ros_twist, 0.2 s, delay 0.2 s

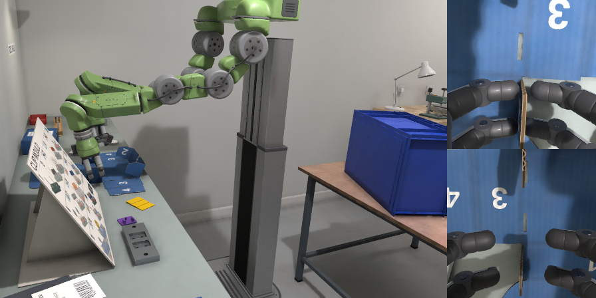R 571 -95 75, -14 -1 -99, -7 100 -1, 40, tips 18 -28 130, 18 27 130, -18 28 131, -18 -27 130. L 605 118 24, -21 -1 -98, -6 100 0, 8, tips 18 14 131, 18 -10 131, -18 -10 130, -18 9 131. Base. Camera 683 1350 505, -40 -87 -29, -92 40 5

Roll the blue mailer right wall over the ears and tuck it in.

right_twist: {linear: {x: 0.002, y: 0.000, z: -0.001}, angular: {x: 0.00, y: 0.00, z: 0.00}}
right_gripper: {position: 0.040}
right_thumb: {thumb_x: 0.000, thumb_y: 0.000, thumb_z: 0.000}
right_index: {index_x: 0.000, index_y: 0.000, index_z: 0.000}
right_middle: {middle_x: 0.000, middle_y: 0.000, middle_z: 0.000}
right_ring: {ring_x: 0.000, ring_y: 0.000, ring_z: 0.000}
left_twist: {linear: {x: 0.002, y: 0.000, z: -0.002}, angular: {x: 0.00, y: 0.00, z: 0.00}}
left_gripper: {position: 0.000}
left_thumb: {thumb_x: 0.000, thumb_y: -0.003, thumb_z: -0.002}
left_index: {index_x: 0.000, index_y: 0.000, index_z: 0.000}
left_middle: {middle_x: 0.000, middle_y: -0.016, middle_z: 0.000}
left_ring: {ring_x: 0.000, ring_y: 0.008, ring_z: -0.001}
cmd_vel: {linear: {x: 0.000, y: 0.000}, angular: {z: 0.00}}
